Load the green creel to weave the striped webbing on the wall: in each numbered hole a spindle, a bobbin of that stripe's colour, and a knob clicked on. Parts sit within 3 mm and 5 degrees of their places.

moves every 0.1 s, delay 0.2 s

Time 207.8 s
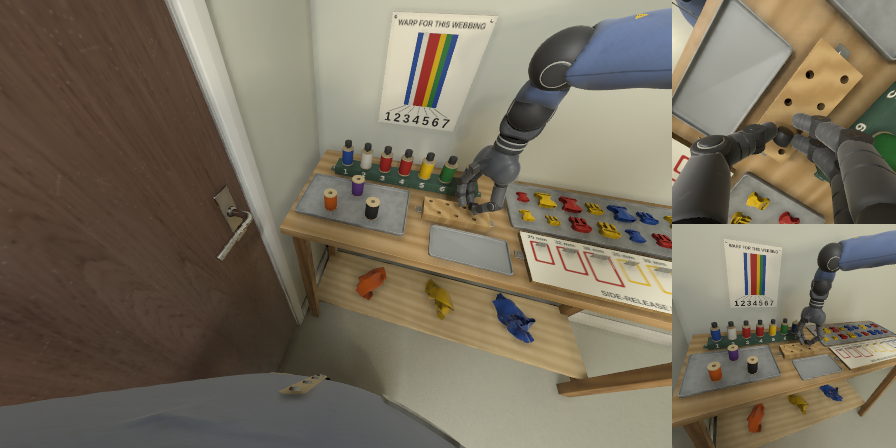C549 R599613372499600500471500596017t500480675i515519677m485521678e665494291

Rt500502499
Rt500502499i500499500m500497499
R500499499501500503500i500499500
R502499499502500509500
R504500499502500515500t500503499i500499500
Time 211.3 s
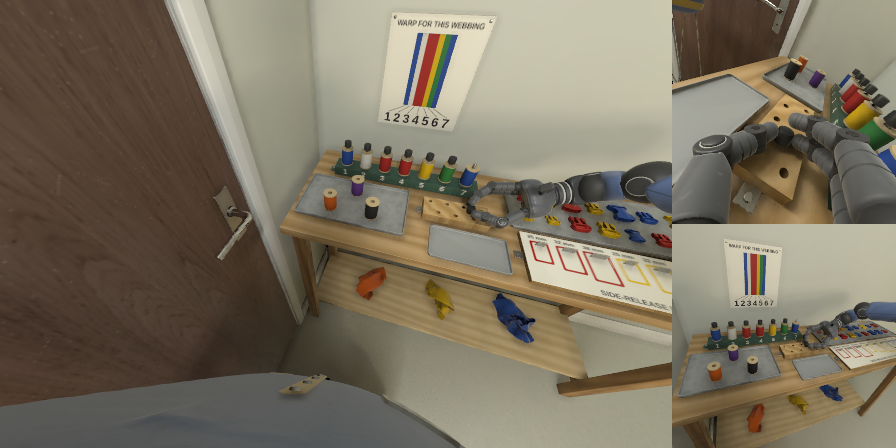C549 R603617372408537510495464593015t500481676i515515677m485522679e693546250

R499497500t500492501i500510501
R499496500i500508501m500503500
R498493499t500496500m500501499
R498489499t500498500i500502500
R499487499503499498500
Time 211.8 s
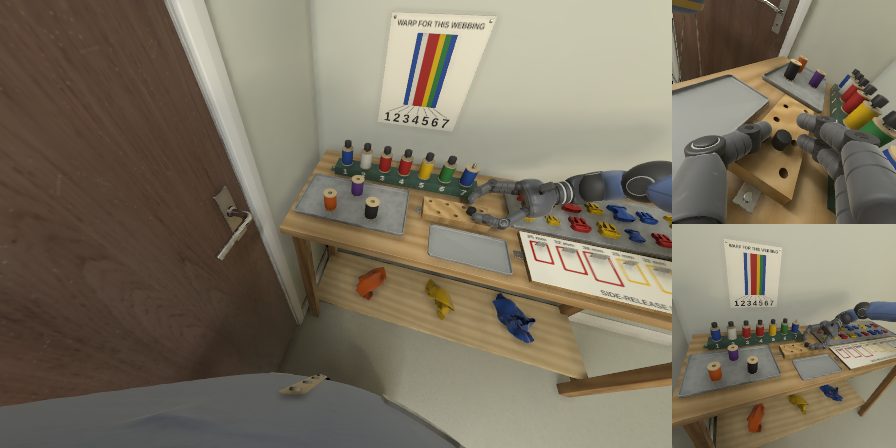C549 R604617372408537510495464593033t500472676i515526678m485529679e693546250

R499489500507497495500i500501500
R499491500510495491500
R498492500511494489500e497477507
R498492500511493487500
R498491500510493486500
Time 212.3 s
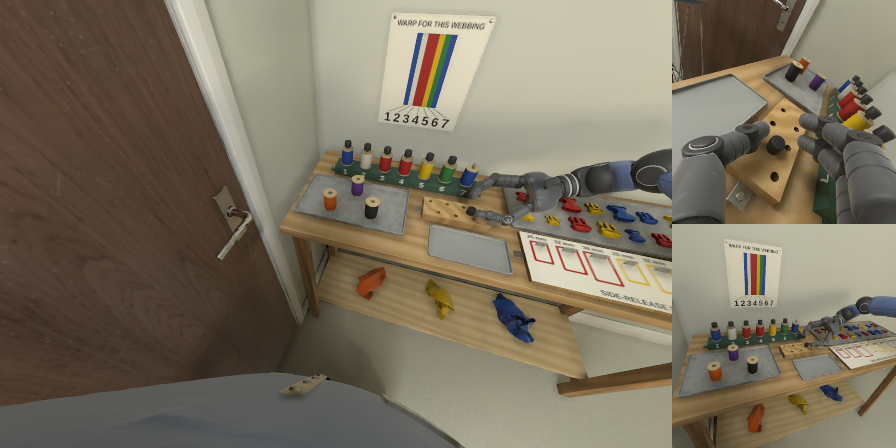C549 R603612372410543510489456589036t500470676i515528678m485529678e693541250

R498492500509493486500
R498493500509492485500
R497493500508492484500
R497493500507492484500
R498494499507491485500
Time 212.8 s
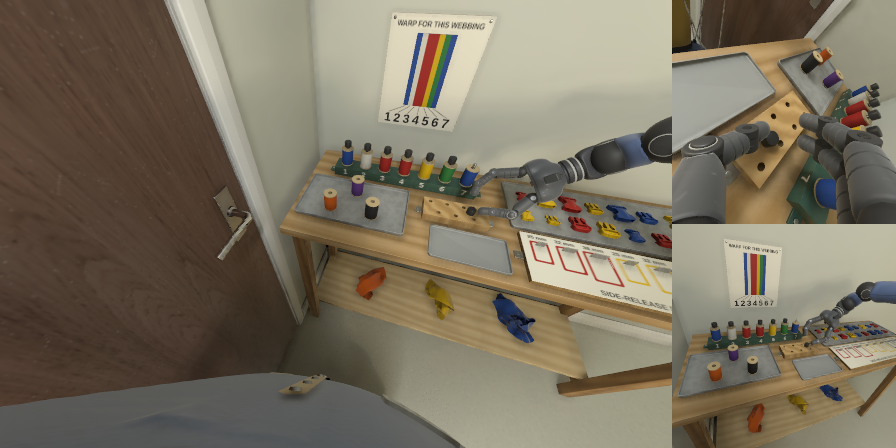C549 R604610372422561509466446577036t500470676i515528678m485529678e691528254

R497494500507490485500
R497496500506491484500e488471517
R497496500505491484500
R497496500504490484500
R497496500504489485500
